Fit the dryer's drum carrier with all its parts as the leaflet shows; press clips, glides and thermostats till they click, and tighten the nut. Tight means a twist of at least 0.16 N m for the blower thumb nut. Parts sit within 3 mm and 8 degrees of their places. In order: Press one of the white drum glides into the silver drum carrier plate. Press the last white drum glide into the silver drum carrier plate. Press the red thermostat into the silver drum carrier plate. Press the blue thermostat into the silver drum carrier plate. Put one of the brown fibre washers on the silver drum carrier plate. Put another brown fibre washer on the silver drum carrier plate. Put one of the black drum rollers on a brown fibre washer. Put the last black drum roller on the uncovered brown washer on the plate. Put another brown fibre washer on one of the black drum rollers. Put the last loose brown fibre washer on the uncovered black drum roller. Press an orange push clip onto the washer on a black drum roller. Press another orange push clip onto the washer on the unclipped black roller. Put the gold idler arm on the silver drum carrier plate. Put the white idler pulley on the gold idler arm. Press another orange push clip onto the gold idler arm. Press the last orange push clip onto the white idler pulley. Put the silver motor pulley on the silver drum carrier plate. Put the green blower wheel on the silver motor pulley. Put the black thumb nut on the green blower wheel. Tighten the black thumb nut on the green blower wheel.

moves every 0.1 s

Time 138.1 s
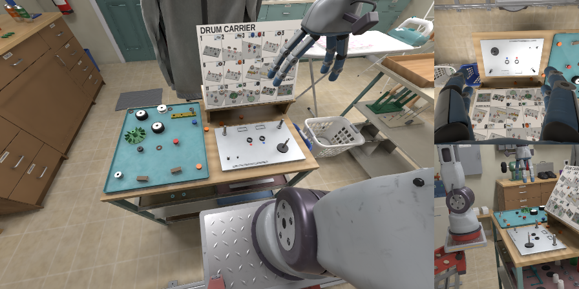C555 R555545337500600501401500485126t518426647i518574647m482574647r482426647e544461246

hold
B500504500
B500513500
B500527500
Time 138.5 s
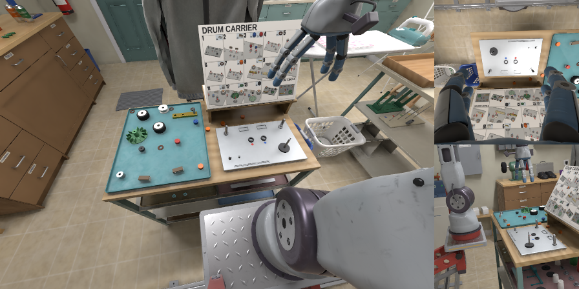C555 R553545337500600501401500485126t518426647i518574647m482574647r482426647e544461246

B500541500
B500553500
B500561500
B500565500
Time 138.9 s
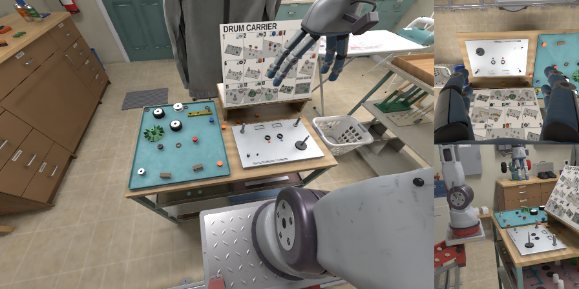C555 R547549336500600501401500485126t518426647i518574647m482574647r482426647e539464245

B500567500
B500565500
B500560500
B500551500
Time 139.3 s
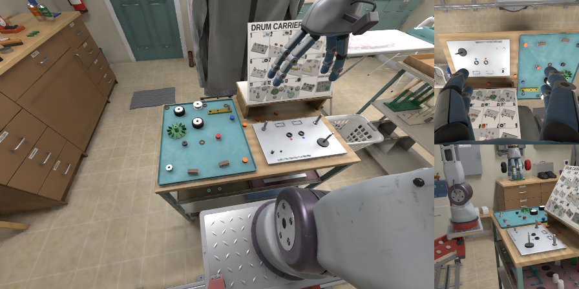C554 R556550346500600501401500483126t518426647i518574647m482574647r482426647e547466254

B500540500
B500527500
B500512500
hold
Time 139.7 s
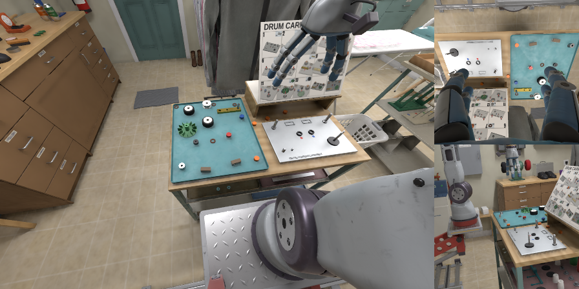C554 R555549341500600501401500484126t518426647i518574647m482574647r482426647e545464249

hold
B500501500
hold
Re500504499
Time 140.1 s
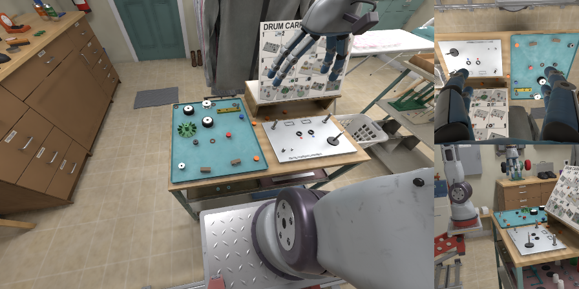C554 R555549341500600501401500484126t518426647i518574647m482574647r482426647e545464249

R500499500
Re499509498
Re499511497
Re498514497
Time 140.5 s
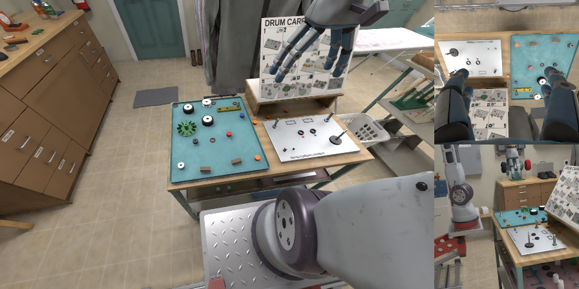C554 R552545337500600501401500485126t518426647i518574647m482574647r482426647e541464245

Re498515497
Re498516498
Re498518498
Re498519498
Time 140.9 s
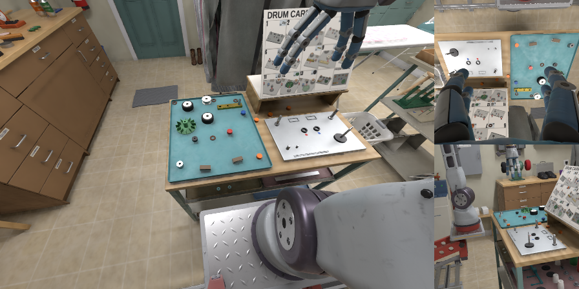C554 R553538337500600501401500484126t518426647i518574647m482574647r482426647e542464244

Re498521498
R500499500e498522499
Re498523500
Re499523500
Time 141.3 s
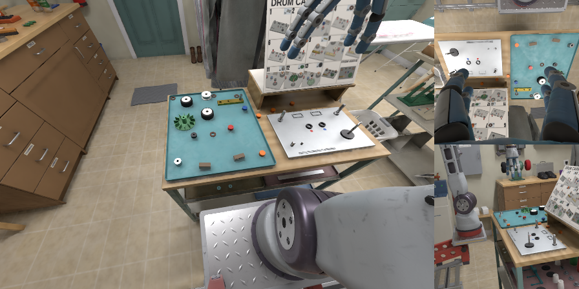C555 R558535335500600501401500483126t518426647i518574647m482574647r482426647e546469241

Re499523501
Re499523501
Re499523502
R500500500e500523502
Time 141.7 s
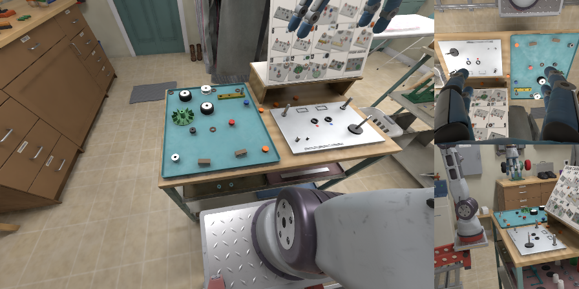C554 R554520331500600501401500484126t518426647i518574647m482574647r482426647e542464237

Re500522503
Re500522503
Re500522504
Re500522505
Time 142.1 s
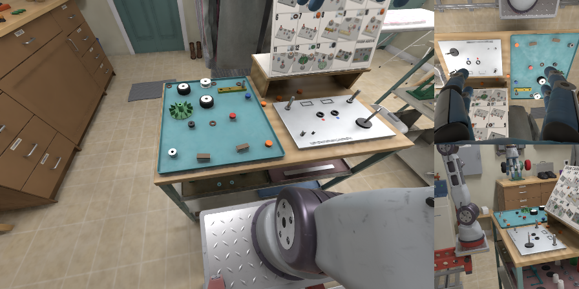C555 R554512332500600501401500485126t518426647i518574647m482574647r482426647e541465240

Re501522505
R500501501e501522506
Re501522506
Re501522507
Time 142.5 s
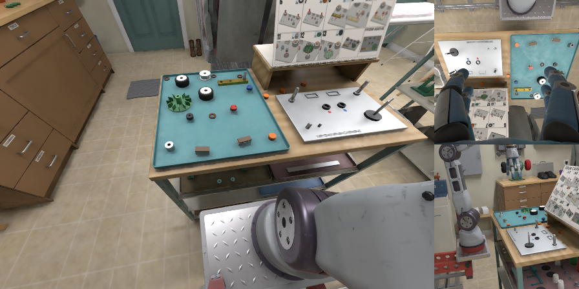C555 R554502335500600501401500484126t518426647i518574647m482574647r482426647e542464244

Re501519506
Re501516505
Re501513504
Re501511504
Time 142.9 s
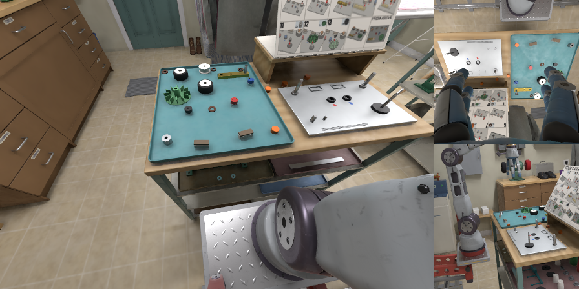C555 R554495333500600501401500484126t518426647i518574647m482574647r482426647e542464244

Re501509503
R500501500
Re500505502
hold
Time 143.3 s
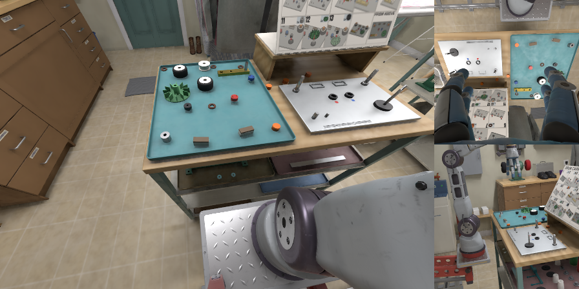C555 R554493330500600501401500485126t518426647i518574647m482574647r482426647e541464243

hold
hold
hold
R511508501500499500500t500502500i500498500m500498500r500502500
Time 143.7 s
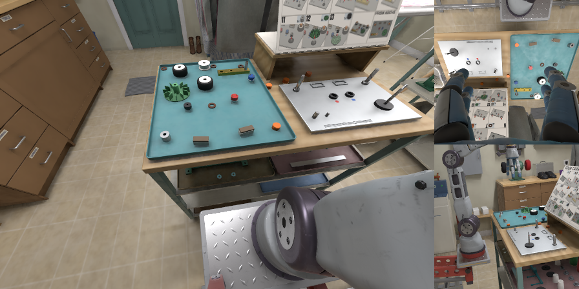C555 R554492330500600501401500485126t518426647i518574647m482574647r482426647e541464243

R522517502500498500500t500506500i500494500m500494500r500506500
R533525503500497500500t500509500i500491500m500491500r500509500
R538529504500496500500t500510500i500490500m500490500r500510500
R542532505500496500500t500509500i500490500m500490500r500510500
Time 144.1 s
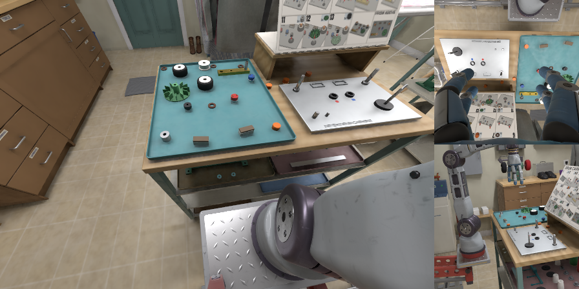C555 R565501332500600501402500481113t518436647i518564647m482564647r482436647e540464245

R543533505500496499500t500507500i500490500m500490500r500510500
R543533504500496499500t500506500i500489500m500489500r500511500
R543533504500496499500t500505500i500489500m500489500r500511500
R543532504500496499500t500506500i500489500m500489500r500511500
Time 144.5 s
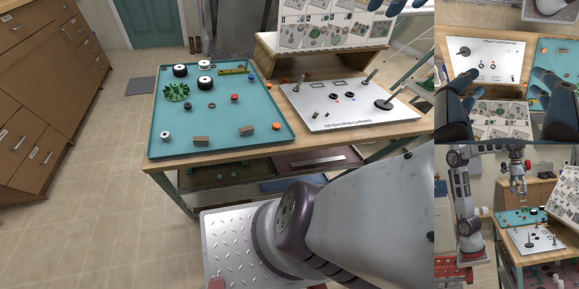C555 R585516334499600500403499475089t518445647i518550647m482550647r482450647e541463250

R543533505500496499500t500507500i500489500m500489500r500511500
R543533504500495499500t500508500i500489500m500489500r500511500
R543533504500495499500t500508500i500489500m500489500r500511500
R543532504500496499500t500509500i500488500m500488500r500511500
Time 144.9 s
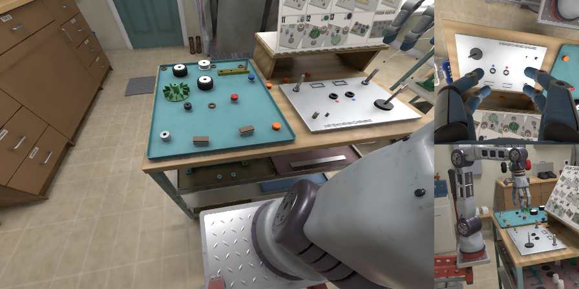C555 R602529336500600500405500469066t518455647i518537647m482537647r482463647e546464258

R543533505500496500500t500509500i500488500m500488500r500512500
R543533505500496500500t500509500i500488500m500488500r500512500
R542532505500496499500t500509500i500494500m500494500r500507500
R540531504500496499500t500510500i500494500m500494500r500506500
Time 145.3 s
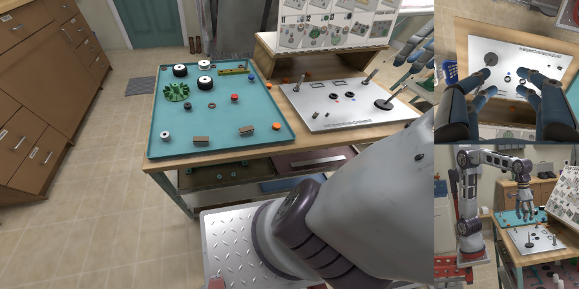C555 R618541337499600500407499464045t518465647i518525647m482525647r482475647e556465268

R537529504500496499500t500511500i500496500m500496500r500504500
R530523503t500511500
R521515502501498499500t500508498i500487496m500487496r500513496
R511508501t500502500i500499500m500499500r500501500
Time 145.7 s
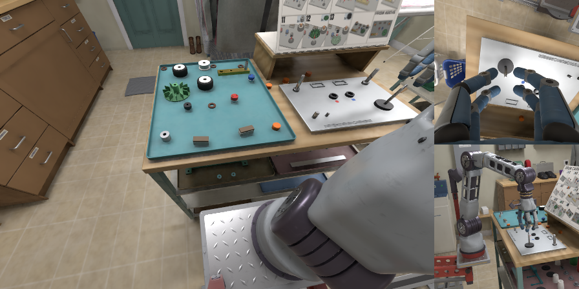C555 R631550339500600500408500460022t518479646i518517645m482517645r482483645e565468274

Rt500504499i500497499m500497499r500503499
Rt500500501i500505501m500505501r500495501
hold
hold
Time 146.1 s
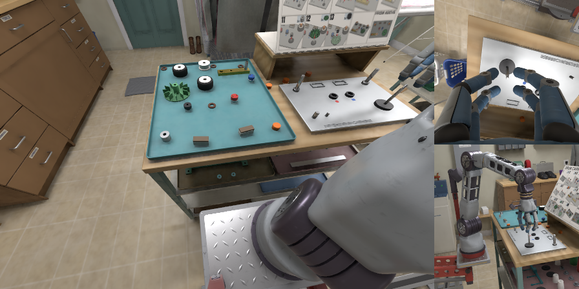C555 R631551339500600500409500460025t518479647i518520646m482520646r482480646e565468275

R499509500
R499518500499500500500
R500524500
R500524500
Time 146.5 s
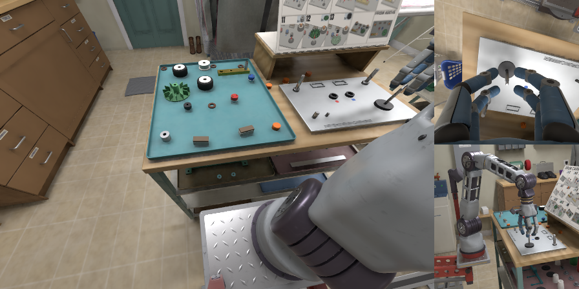C555 R631558339500600500409500460026t518479647i518521646m482521646r482479646e566468276

R500523499
R500522500
R500520500
R500517500
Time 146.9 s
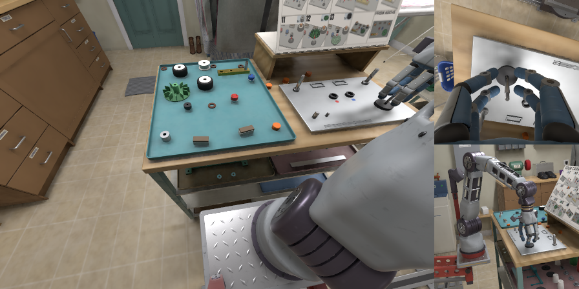C555 R631567339500600500409500460026t518479647i518521646m482521646r482479646e568469278

R500510500
hold
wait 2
Rt500504499i500497500m500497500r500503500
Rt500506499i500496500m500496500r500504500
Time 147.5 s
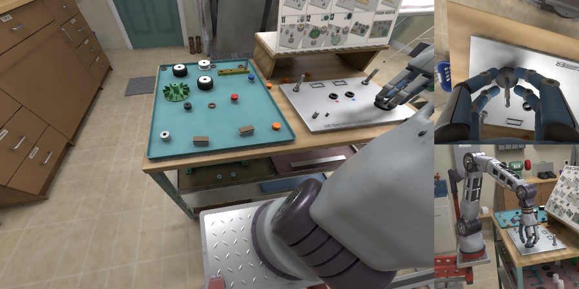C555 R631568339500600500409500460025t518480647i518520646m482520646r482480646e569470278

hold
Rt500504500i500496500m500496500r500504500
Rt500504500i500496500m500496500r500504500
Ri500496500m500496500r500504500
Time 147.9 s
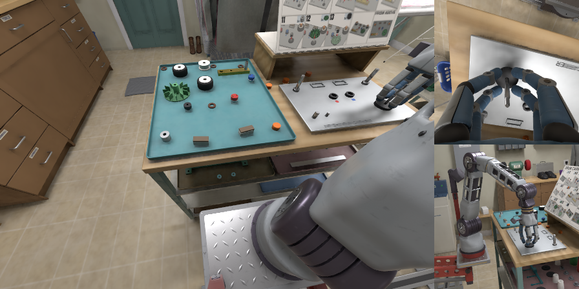C555 R631568339500600500409500460013t518486646i518515646m482515646r482485646e569470278

Rt500504500i500496500m500496500r500504500
Rt500504500i500496500m500496500r500504500
Ri500496500m500496500r500504500
Rt500504500i500496500m500496500r500504500
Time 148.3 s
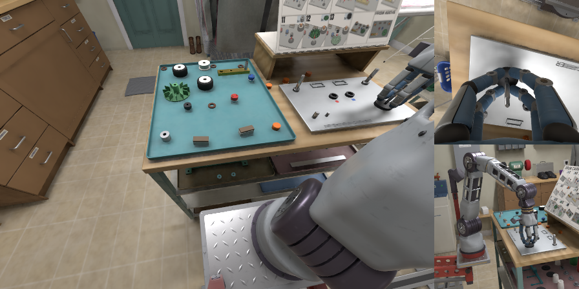C555 R631568339500600500409500460004t518491646i518511646m482511646r482489646e569470278

Rt500504500i500496500m500496500r500504500
Rt500504500i500496500m500496500r500504500
R501500496i500496500m500496500r500504500
R504500490t500503499i500494498m500495498r500506498
